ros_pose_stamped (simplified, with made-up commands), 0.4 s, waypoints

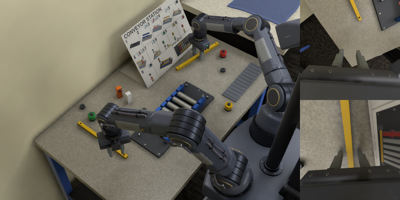R 612 -410 16, 0 0 -100, 98 -18 0, 40. L 434 375 216, 0 0 -100, -56 -83 0, 34. Base. Camera -188 850 1447, 43 -47 -77, -76 -65 -3
right_pose: {position: {x: 0.6119, y: -0.4095, z: 0.0157}, orientation: {x: -0.768, y: -0.640, z: 0.000, w: 0.001}}
right_gripper: {position: 0.0400}
left_pose: {position: {x: 0.4335, y: 0.3753, z: 0.2160}, orientation: {x: -0.957, y: 0.290, z: 0.001, w: 0.000}}
left_gripper: {position: 0.0338}
base: {forward: 0.0000, left: 0.0000, turn_left: 0.000}

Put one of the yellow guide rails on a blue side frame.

right_pose: {position: {x: 0.6118, y: -0.4095, z: 0.0158}, orientation: {x: -0.768, y: -0.640, z: -0.001, w: 0.000}}
right_gripper: {position: 0.0000}
left_pose: {position: {x: 0.4336, y: 0.3754, z: 0.2160}, orientation: {x: -0.957, y: 0.290, z: 0.001, w: 0.000}}
